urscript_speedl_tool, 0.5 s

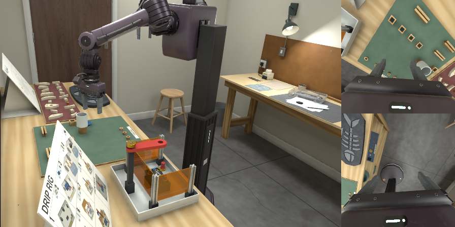R -162 262 1954, 0 100 0, 58 0 82, 110. L -300 461 1083, 0 100 -1, -89 1 45, 68. Base. Camera 655, 3 39 92, 100 -8 0

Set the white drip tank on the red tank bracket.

speedl(in_tool([0.001, -0.001, 0.000, 0.00, 0.00, 0.00]), a=5) # right
rq_move(0) # right
speedl(in_tool([-0.111, 0.196, 0.053, 0.00, 0.00, -0.60]), a=5) # left
rq_move(97) # left
set_base([0.000, 0.000, 0.000])
